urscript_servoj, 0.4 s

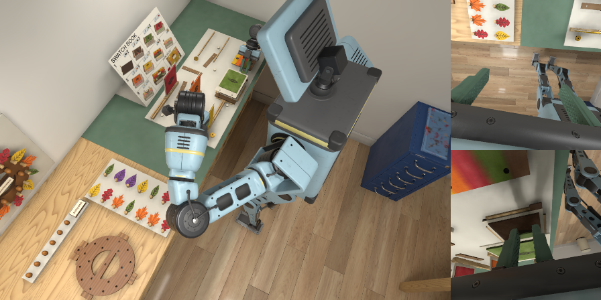R joints 40 46 -30 76 87 -89 -90, 446 -339 872, -8 56 -82, -99 -15 0, 21. L joints 124 71 -81 128 118 -110 62, 283 320 1229, 0 0 -100, 0 -100 0, 110. Torso joints 514. Base. Camera -29 696 2120, 21 -41 -89, -83 -55 6
servoj([0.6991, 0.8065, -0.5299, 1.3243, 1.5206, -1.5572, -1.5659]) # right
rq_move(207) # right
servoj([2.1574, 1.2459, -1.4101, 2.2281, 2.0637, -1.9248, 1.0847]) # left
rq_move(0) # left
set_torso([0.514])
set_base([0.000, 0.000, 0.0000])

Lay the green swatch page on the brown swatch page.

servoj([0.6910, 0.7981, -0.5364, 1.3130, 1.5026, -1.5385, -1.5792]) # right
rq_move(255) # right
